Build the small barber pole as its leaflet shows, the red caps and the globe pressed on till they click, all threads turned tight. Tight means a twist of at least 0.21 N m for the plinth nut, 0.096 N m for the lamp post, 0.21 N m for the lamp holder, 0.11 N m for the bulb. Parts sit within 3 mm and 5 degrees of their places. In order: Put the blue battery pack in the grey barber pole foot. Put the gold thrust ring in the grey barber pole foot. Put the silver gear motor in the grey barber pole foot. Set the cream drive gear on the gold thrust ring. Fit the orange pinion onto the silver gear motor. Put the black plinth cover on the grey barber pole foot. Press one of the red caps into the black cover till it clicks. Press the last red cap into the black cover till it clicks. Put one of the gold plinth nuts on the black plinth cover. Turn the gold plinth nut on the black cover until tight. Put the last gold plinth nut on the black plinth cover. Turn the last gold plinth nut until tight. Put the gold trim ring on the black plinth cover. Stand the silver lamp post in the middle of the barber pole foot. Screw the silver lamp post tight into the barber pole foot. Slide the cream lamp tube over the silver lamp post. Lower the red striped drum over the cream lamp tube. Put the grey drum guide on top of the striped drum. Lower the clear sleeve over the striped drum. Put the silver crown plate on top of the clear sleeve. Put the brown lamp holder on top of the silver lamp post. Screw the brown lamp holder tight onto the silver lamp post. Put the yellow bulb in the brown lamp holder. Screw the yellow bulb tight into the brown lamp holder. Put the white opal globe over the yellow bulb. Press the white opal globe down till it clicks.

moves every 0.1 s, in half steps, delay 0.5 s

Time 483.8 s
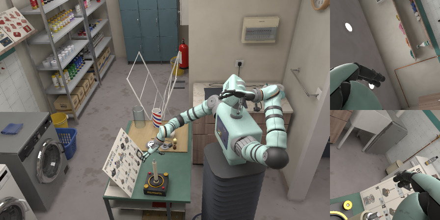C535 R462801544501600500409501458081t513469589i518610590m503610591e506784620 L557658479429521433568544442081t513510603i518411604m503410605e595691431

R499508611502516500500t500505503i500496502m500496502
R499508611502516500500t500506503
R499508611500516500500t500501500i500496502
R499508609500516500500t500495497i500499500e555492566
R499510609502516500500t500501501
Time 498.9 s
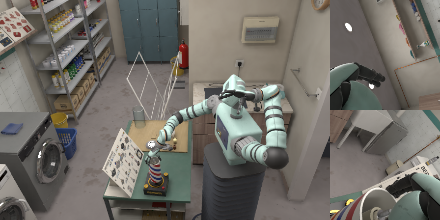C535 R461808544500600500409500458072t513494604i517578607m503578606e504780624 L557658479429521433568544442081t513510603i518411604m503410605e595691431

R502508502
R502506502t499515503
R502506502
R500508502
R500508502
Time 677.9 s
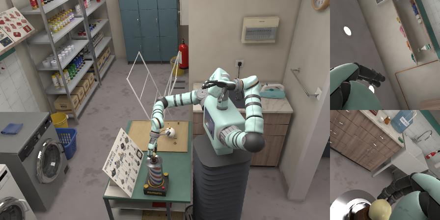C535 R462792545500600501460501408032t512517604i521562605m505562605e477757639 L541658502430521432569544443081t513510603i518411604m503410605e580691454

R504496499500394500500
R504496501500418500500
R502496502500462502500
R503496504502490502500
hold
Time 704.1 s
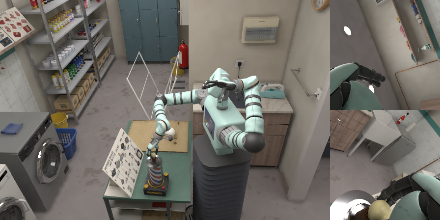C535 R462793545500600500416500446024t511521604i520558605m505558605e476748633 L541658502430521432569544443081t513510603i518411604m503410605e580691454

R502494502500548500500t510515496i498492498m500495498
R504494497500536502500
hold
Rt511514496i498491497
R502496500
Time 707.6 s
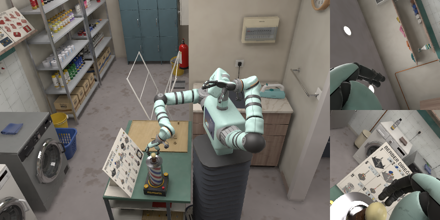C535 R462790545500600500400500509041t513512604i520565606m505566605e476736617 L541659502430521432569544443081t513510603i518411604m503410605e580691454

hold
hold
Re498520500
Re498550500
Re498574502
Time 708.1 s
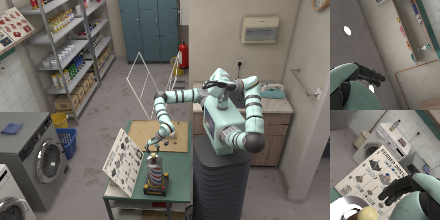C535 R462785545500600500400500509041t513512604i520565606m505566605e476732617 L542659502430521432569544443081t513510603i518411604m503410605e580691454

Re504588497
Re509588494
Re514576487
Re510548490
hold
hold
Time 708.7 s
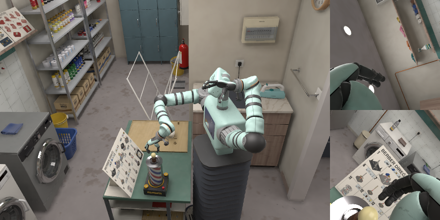C535 R462785545500600500400500509041t513512604i520565606m505566605e476742617 L542659502430521432569544443081t513510603i518411604m503410605e580691454

hold
hold
R501484506500498500500
R502474512500494500500
R505482536500488500500
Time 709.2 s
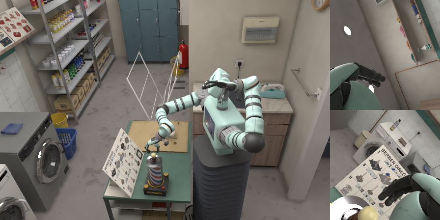C535 R462785545500600500400500509041t513512604i520565606m505566605e478757616 L541659502430521432569544443081t513510603i518411604m503410605e580691454

R508498566500484500500
R510516588500482500500
R510530598500480500500
R511538600502480500500e534574603
R513540600502480500500e548576602
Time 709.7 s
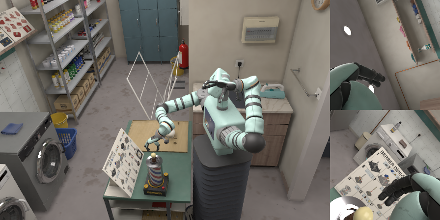C535 R462782547500600500400500505041t513512604i520565606m505566605e477755617 L541658502430521432569544443081t513510603i518411604m503410605e580691454

R513538600502480500500e559568606
R513538600502480500500
R514540597502480500500
R516538597500480500500
R516538597500482500500
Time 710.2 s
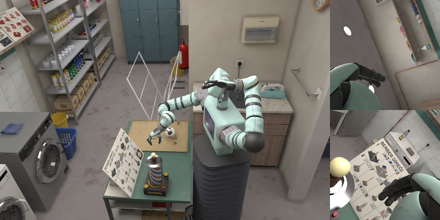C535 R464789571499600500401499487041t513512604i520565606m505566605e481768641 L541658502430521432569544442081t513510603i518411604m503410605e580691454

R518538596502484500500e602502597
R520538596502484500500e609490590
R520538596500484500500e611474581
R520538594500484500500e609464571
R522540594502484500500e604456560
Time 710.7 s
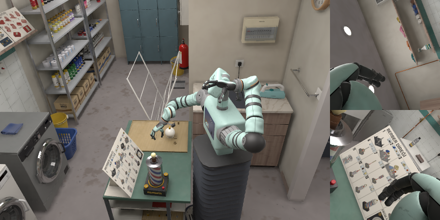C535 R468800597499600500405499468041t513512604i520565606m505566605e501781671 L542658502430521432569544443081t513510603i518411604m503410605e580691454

R524540593502486500500e598450547
R524538593500486500500e591448536
R526538593500486500500e581448526
R526540593500486500500e567448519
R524540593502484500500e554452513
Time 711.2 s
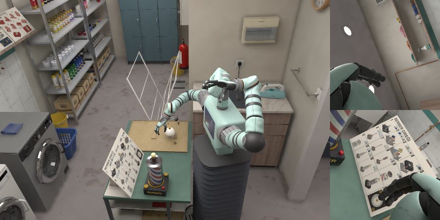C535 R473811624500600500411500454041t513512604i520565606m505566605e531777695 L542658503430521432569544443081t513510603i518411604m503410605e580691454

R523538591502484500500
R523538591502486500500
R521540592502486500500e535496499
R520536586502486500500e535524493
R518530574502488500500e529528492
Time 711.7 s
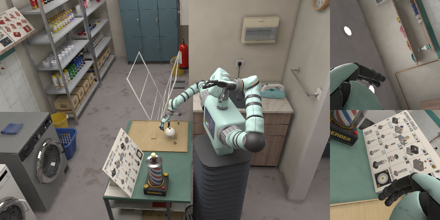C535 R480823650500600500419499442041t513512604i520565606m505566605e555762705 L542658503430521432569544443081t513510603i518411604m503410605e580691454

R512526547502490500500
R506522521
R501512506
hold
hold
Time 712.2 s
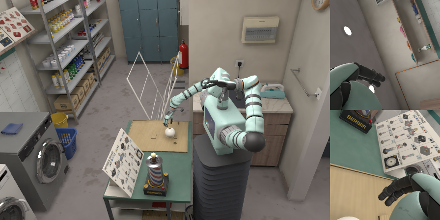C535 R486833675500600500427500432041t513512604i520565606m505566605e565758705 L542658503430521432569544443081t513510603i518411604m503410605e580691454

hold
hold
hold
R499496496
R497496495
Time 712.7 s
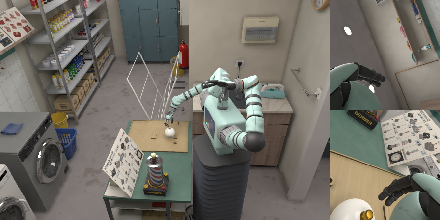C535 R488838680500600500429500429041t513512604i520565606m505566605e567763704 L542658503430521432569544443081t513510603i518411604m503410605e580691454

hold
hold
R500498498
hold
R500500498t500505500i500494499m500496500
R499506496
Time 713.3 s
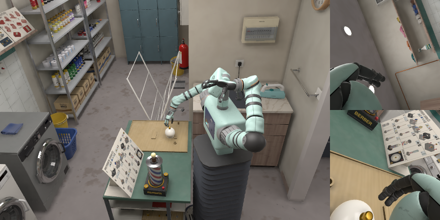C535 R487837679500600500429500429041t513512604i520565606m505566605e567763704 L542658503430521432569544443081t513510603i518411604m503410605e580691454

R497516496498500500500t500505500m500496500
R497524496t500504500i500498500m500496500
R500526498m500499500
R500522498t500499500
R500514498t500501500m501500500
R500506498t500507499i499497500m500497500
Rt501500500i500501500m500500501
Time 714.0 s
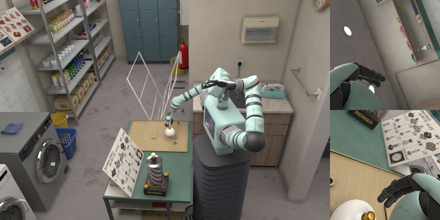C535 R487840679500600500429500429032t513517604i520560605m505563605e567765703 L542658503430521432569544443081t513510603i518411604m503410605e580691454

Rt500505499i500497500m500498500
Rt500498500i500501500
Rt500503500i500496500m500495500
Ri500496500
Rm500495500
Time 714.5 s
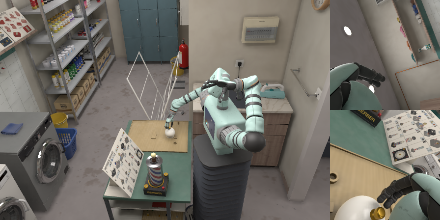C535 R487845679500600500429499429028t513519604i520559605m505561605e567769702 L542658503430521432569544443081t513510603i518411604m503410605e580691454

Rt500503500i500495500m500495500
Ri500495500m500495500
Rt499503500m500495500
Rt499503500i500495500m500495500
Ri500495500m500499500
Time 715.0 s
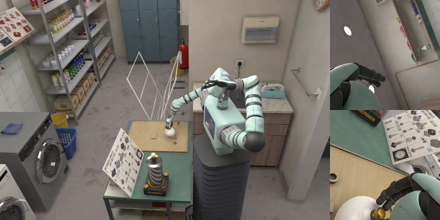C535 R487845679499600500429499429020t513523604i520555605m505556605e567769702 L542658503430521432569544443081t513510603i518411604m503410605e580691454

Rt500498500i500495500
Rt500501500i500498500m500498499
Rt501510497i499496498m500494497
Rt501515496i499496498m500492497
R498492498t501515495i499495497
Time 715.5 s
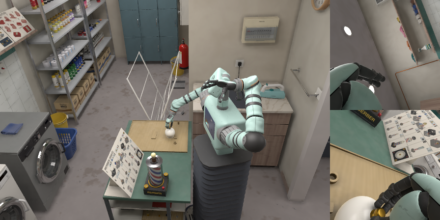C535 R487845679499600500429499429011t513526604i520549605m505550606e567769702 L542658503430521432569544443081t513510603i518411604m503410605e580691454

R497482496t501515495m499492497
R497470484i498495498
R493458458500498500500t501513496m499491496
R488450435t501515495i498493498m500490496
R484442422500498500500t501517494i498492497m500489495
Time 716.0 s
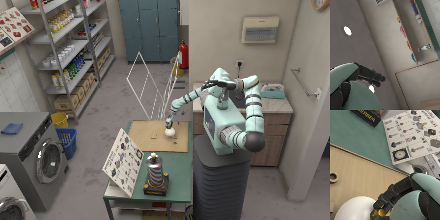C535 R487845679499600500429499429008t513527604i520546605m506549605e567769702 L542658503430521432569544443081t513510603i518411604m503410605e580691454

R482438416500496498500t502519492i498491496m499489494
R482438414m499488494
R484438413500496500500
R484438413t501519493i499492497
R484438413498498500500
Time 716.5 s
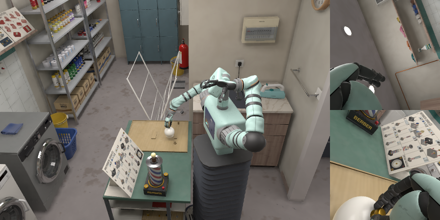C535 R485835669499600500430500429008t513528604i520546605m506549606e564762704 L542658503430521432569544443081t513510603i518411604m503410605e580691454

R484438415498496500500e445504493
R484438415e441512490
R484436413498498500500e431520482
R482436414498496500500
R484438413
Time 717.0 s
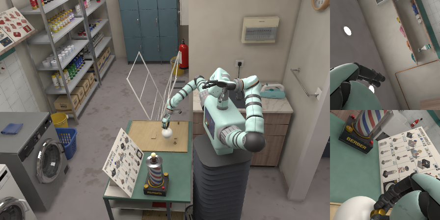C535 R481819645500600501432500427007t513528604i519546605m507549605e551753706 L542658503430521432569544443081t513510603i518411604m503410605e580691454

R484438413498496498500
R484436415
R484436415498496500500
R484436413
R484436413500498500500e405496428
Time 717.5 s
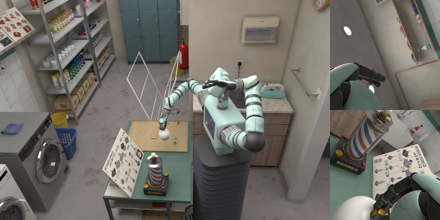C535 R476802622500600501434500425007t513528604i520545605m507549605e533756702 L542658503430521432569544443081t513510603i518411604m503410605e580691454

R484436415500496500500
R486436415
R486436415498496502500i499494498m498488494
R487436417
R487436417498498500500
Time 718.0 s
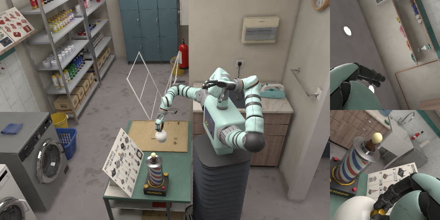C535 R472786599500600500436500423007t513528604i520545605m507549605e507759688 L542658502430521432569544443081t513510603i518411604m503410605e580691454

R487436417498496500500e456466415
R487438417
R487440417498498500500
R486442415498496502500
R488464421
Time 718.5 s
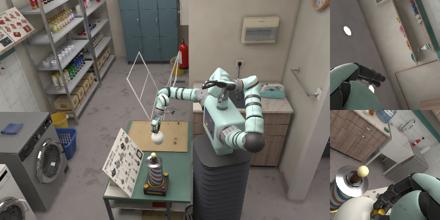C535 R467770575500600501439501421007t513528604i520546605m506549605e485751666 L541658502430521432569544443081t513510603i518411604m503410605e580691454

R492510440496496501500
R495542464
R496542489e500540490
R500526502e501530496
hold
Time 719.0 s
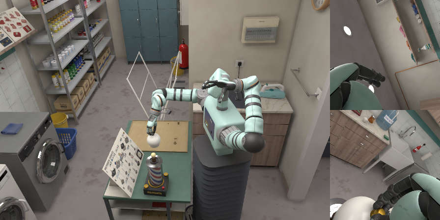C535 R463755551500600501441501419007t513528604i521546605m506549605e476739641 L541658502430521432569544443081t513510603i518411604m503410605e580691455

hold
hold
R502498502
R500500502
R496504501
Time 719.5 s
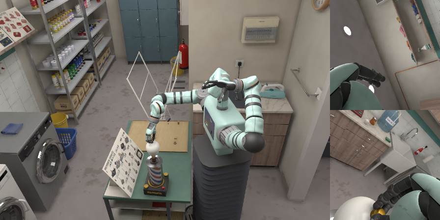C535 R462763544500600500443500418007t513528604i521546605m506549605e475744633 L541658502430521432569544443081t513510603i518411604m503410605e580691454

R494514501
R496530503
R502544502
R502548502
R503544504
